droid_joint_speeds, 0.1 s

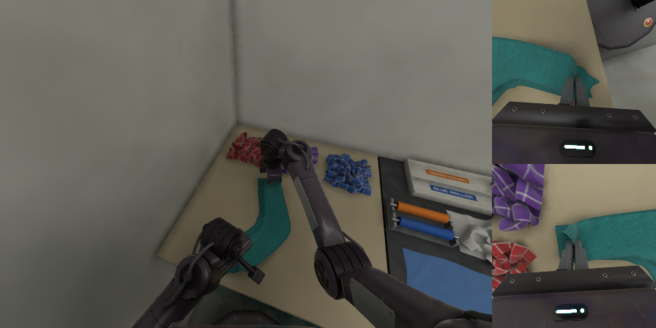R joints 32 -5 -10 69 -43 -98 -39, 591 -97 853, 11 -9 -99, -99 -5 -11, 3. L joints -11 13 -41 126 9 -102 78, 307 32 853, 8 -8 -99, -69 71 -12, 3. Torso joints 757. Base. Head 0 49. Camera 133 0 1466, 66 0 -75, 0 -100 0

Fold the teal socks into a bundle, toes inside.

[0.11, -0.01, -0.02, -0.27, 0.08, 0.09, 0.01, 0.96, -0.07, -0.12, 0.22, -0.15, -0.03, 0.05, -0.37, 0.96, 0.000, 0.000, 0.000, 0.00, 0.00, 0.00]
